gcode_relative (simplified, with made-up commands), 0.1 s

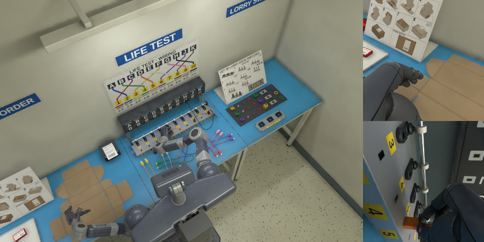R 623 -269 73, 10 -78 -62, 99 0 16, 0, tips 12 43 123, 15 59 127, 7 43 67, -10 40 60, -20 39 54. L 407 501 180, 49 -42 -77, -65 -76 0, 96, tips 15 12 123, 21 -106 124, 4 -106 125, -13 -107 122, -28 -104 102. Base. Camera -353 154 1855, 48 -25 -84, -53 -85 -5

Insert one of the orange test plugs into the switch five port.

T1 G91 G1 X3.8 Y-0.9 Z7.4 A-0.1 B3.0 C0.0 S0.0
T1 M100 (thumb) -1.1 -3.9 1.1
T1 M100 (index) -1.2 5.3 2.3
T1 M100 (ring) 0.1 0.9 1.6
